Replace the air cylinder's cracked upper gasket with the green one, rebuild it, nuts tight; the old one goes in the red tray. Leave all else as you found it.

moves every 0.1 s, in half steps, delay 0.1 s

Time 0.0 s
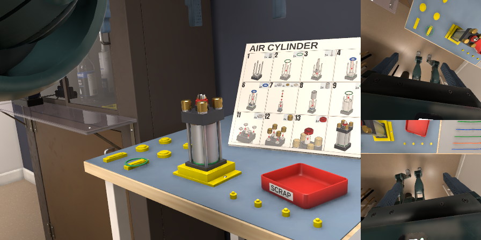C513 R517497378499600499583500444110e542454308 L449496461500600500583500444110e376451445

hold
B505501495
B516505484
B532510469
B546514455
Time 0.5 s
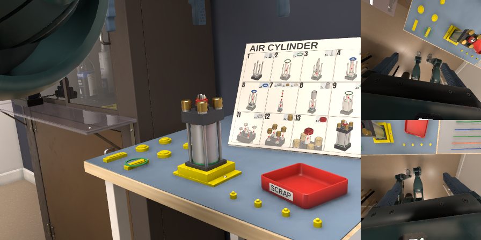C513 R519497378499600500581500442110e543454308 L454496463500600501581500442110e379451448

B554515447
B555515446
B550514451
B540511460
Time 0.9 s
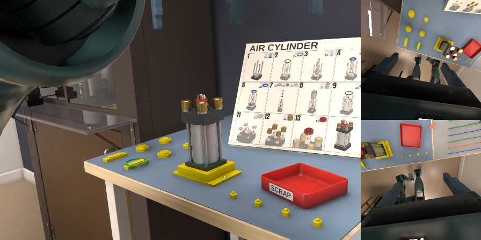C513 R533497385499600500572500431110e545454311 L481496478500600500572500430110e402451472

B525507474
hold
hold
hold
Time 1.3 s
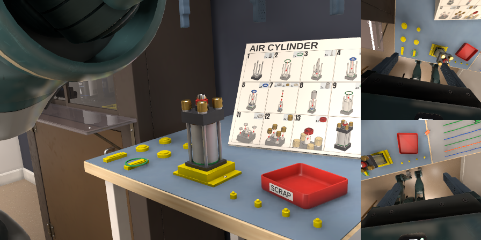C513 R539497386499600499567500426110e547454312 L493497483500600500567500426110e418451485

hold
hold
hold
hold
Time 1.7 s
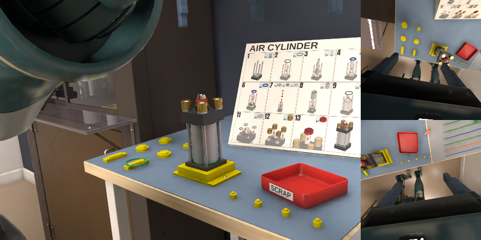C513 R538497386499600500568500426110e547454312 L493496482500600500567500426110e417451484

R499510497501504498472 L505508489500500500470
R501526494501508498500 L511520479
R503546488501516498500 L520534459
R502560486500522500500 L527546444
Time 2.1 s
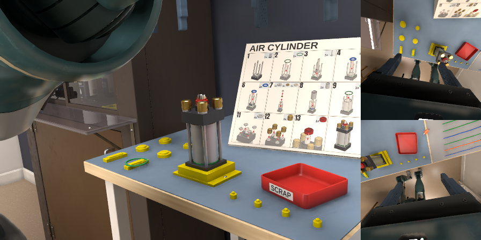C513 R538500385500600500565500424094e547455311 L494499479500600500567500426092e418451484

R501568483500524500500 L533558429
R500566485500524500500 L538566423
R501552487500518500500e500516485 L541568417e555510485
R501534492500512500500 L540568419e557508479
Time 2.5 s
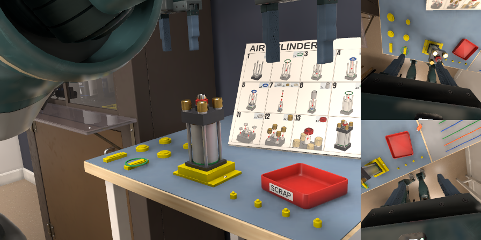C513 R538514382500600500551500414082e548461308 L501511465500600500567500426080e426454483

R500516496 L535562426e555512480
L531554435
L523540451
L514526467
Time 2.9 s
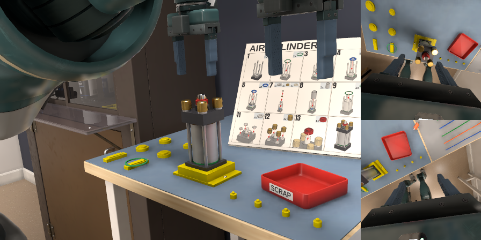C513 R539517381500600500547500412082e548462306 L508524450500600500567500426080e438456479

L506512485
hold
hold
L500500500
hold
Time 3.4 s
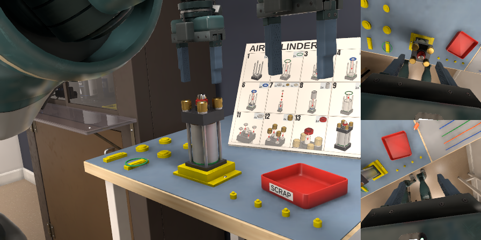C513 R539517381500600500548500412082e548462306 L509526447500600500567500426080e441458478

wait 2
L501510498500500500494
L500522496
L500530496500500500494
L499532497
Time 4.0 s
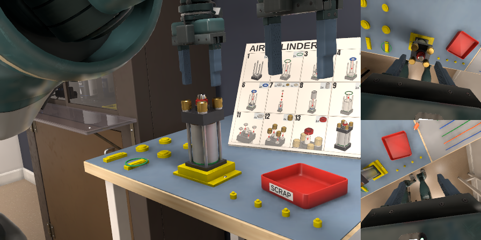C513 R539517381500600500548500412082e548462306 L509528446500600500567500426074e441459478

L501530498500500500494
L500528500
L500524500500500500494
L500520500
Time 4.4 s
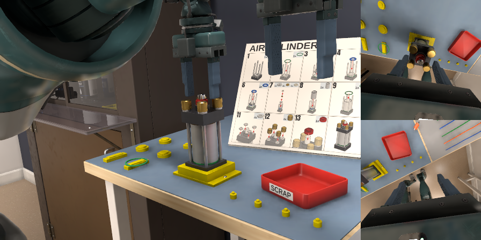C513 R539517381500600500548500412082e548461306 L509534446500600500567500426063e443462478

L500512500500500500494
hold
L500500500500500500494
hold
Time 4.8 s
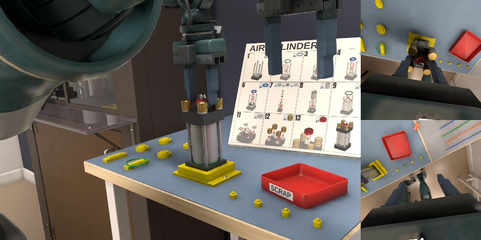C513 R539517381500600500548500412082e548461306 L509537446500600500567500426051e443463478

L500500500500500500494
hold
L500500500500500500494
hold
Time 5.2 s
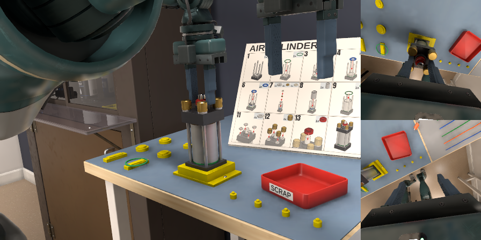C513 R539517381500600500548500412082e548462306 L509537446500600500567500426039e443463478

L500500500500500500494
hold
L501500498500500500494
hold
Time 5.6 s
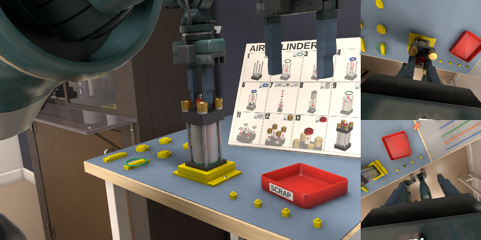C513 R538517381500600500548500412082e548462306 L509537446500600500567500426027e443463478

L501500498500500500494
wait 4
L501496498
L501492498
L501488498
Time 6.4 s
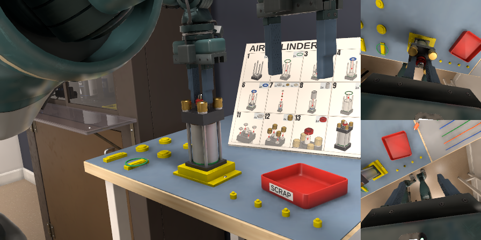C513 R539517381500600500548500412082e548462306 L509536446500600500567500426025e443463478

L501490498
L500494500
L500496500
hold
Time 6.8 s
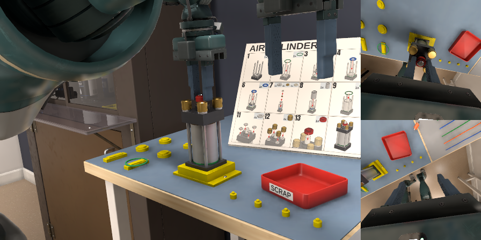C513 R539517381500600500548500412082e548462306 L509535446500600500567500426025e443462478

hold
hold
L500488500
L498474504
L496460520
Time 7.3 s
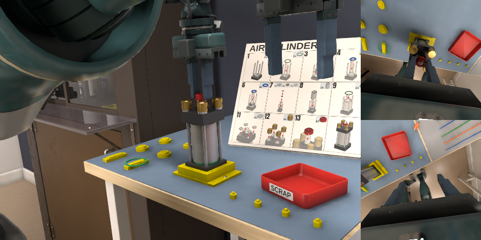C513 R539517381500600500548500412082e548462306 L509533446500600500567500426025e443462478

L491458542e472480510
L483474578e458492521
L478496606e450506529
L475520618
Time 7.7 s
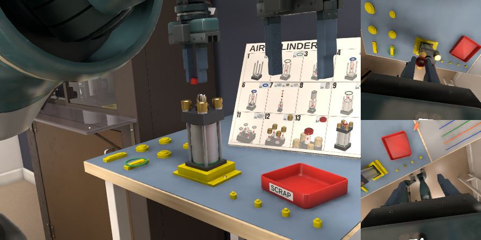C513 R539517381500600500548500412082e548462306 L506527457500600500567500426025e437459480

L475538611
L480568592
L486594568
L492614538
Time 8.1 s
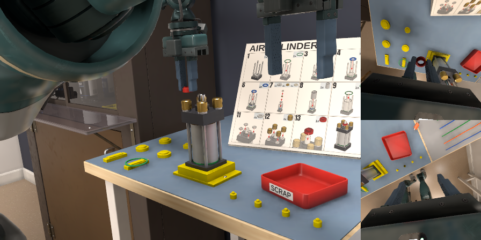C513 R538517381500600500548500412082e548462306 L502537478500600499567500426025e429465486

L497620516e513556506
L500622504e520554500
L502618501e521554496
L500600500
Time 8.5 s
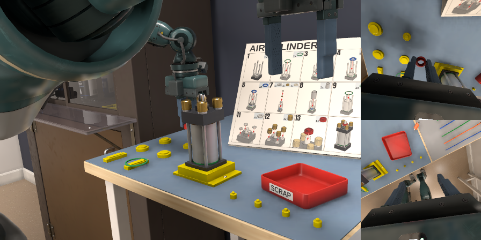C513 R539517381500600500548500412082e548461306 L501562482500600500567500426025e431477488

L500576500
L500548500
L500530500
hold
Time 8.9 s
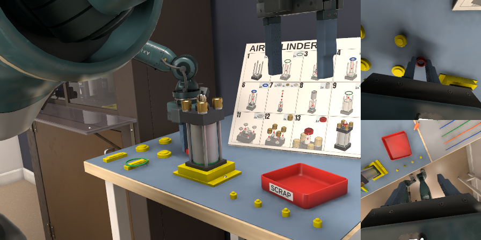C513 R539517381500600500548500412082e548462306 L502576482500600500567500426025e434486487

L500504500500498500510
L500504500500498500509
hold
hold
